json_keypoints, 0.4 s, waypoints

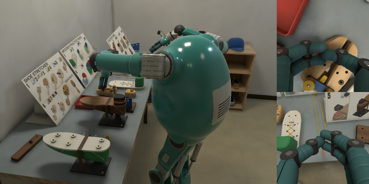R 469 -301 221, 66 39 -64, 51 -86 0, 0, tips 0 -5 145, 12 3 146, -12 4 146. L 553 112 51, 18 28 -94, 84 -54 0, 0, tips 0 6 128, 12 -3 130, -12 -2 128. Base. Camera -641 1038 834, 60 -64 -48, -73 -68 0
{"right": {"points": [389.6, -347.1, 297.5, 463.9, -291.9, 220.5, 474.0, -309.2, 220.5], "thumb": [0.0, -4.8, 144.9], "index": [11.5, 3.5, 146.1], "middle": [-11.5, 3.7, 146.1]}, "left": {"points": [531.4, 78.3, 164.1, 561.2, 107.1, 51.0, 544.3, 117.8, 51.1], "thumb": [0.0, 5.9, 128.1], "index": [11.5, -2.8, 129.9], "middle": [-11.5, -1.9, 128.0]}, "base": [0.0, 0.0, 0.000]}

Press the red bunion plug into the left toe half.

{"right": {"points": [390.3, -347.1, 297.6, 464.6, -291.9, 220.5, 474.7, -309.1, 220.5], "thumb": [0.0, -3.6, 144.1], "index": [11.5, 1.1, 145.3], "middle": [-11.5, 2.8, 146.4]}, "left": {"points": [531.7, 78.0, 154.9, 561.5, 107.0, 41.9, 544.7, 117.7, 42.0], "thumb": [0.0, 5.8, 127.9], "index": [11.5, -2.3, 129.8], "middle": [-11.5, -2.4, 129.7]}, "base": [0.1, 0.2, 0.000]}
